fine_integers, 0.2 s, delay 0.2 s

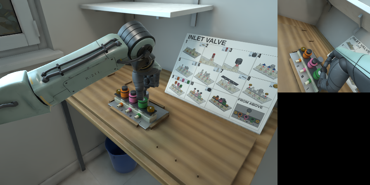R 346 -421 120, 3 -1 -100, 91 -40 3, 9, tips 22 36 129, 24 74 131, 8 54 78, -13 50 69. Base. Camera -176 -351 448, 85 -8 -52, -11 -99 -2
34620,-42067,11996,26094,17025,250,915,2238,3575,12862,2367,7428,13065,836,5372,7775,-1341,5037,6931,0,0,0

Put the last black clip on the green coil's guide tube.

34625,-42040,10821,26097,17021,385,0,2238,3837,12752,2390,7062,12924,837,5329,7803,-1337,4998,7006,1,1,1
